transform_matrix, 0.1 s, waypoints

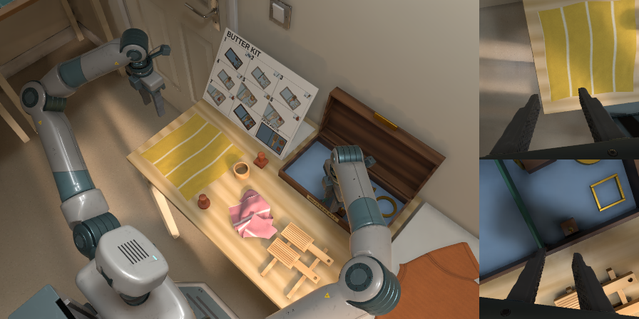R 650 -159 95, 1 -1 -100, -54 -84 0, 41. L 456 437 231, 0 0 -100, 0 -100 0, 60. Base. Camera 74 -357 1259, 36 38 -85, 70 -71 -2
right matrix: 0.841 -0.542 0.011 0.650 -0.542 -0.841 -0.007 -0.159 0.013 0.000 -1.000 0.095; gripper: 0.041
left matrix: 1.000 0.003 -0.002 0.456 0.003 -1.000 -0.005 0.437 -0.002 0.005 -1.000 0.231; gripper: 0.060
base: 0.000 0.000 0.000

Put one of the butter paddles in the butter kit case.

right matrix: 0.378 -0.926 -0.001 0.565 -0.926 -0.378 -0.006 -0.187 0.005 0.003 -1.000 0.095
left matrix: 1.000 0.003 -0.005 0.456 0.003 -1.000 -0.020 0.438 -0.005 0.020 -1.000 0.231
base: 0.000 0.000 -0.001
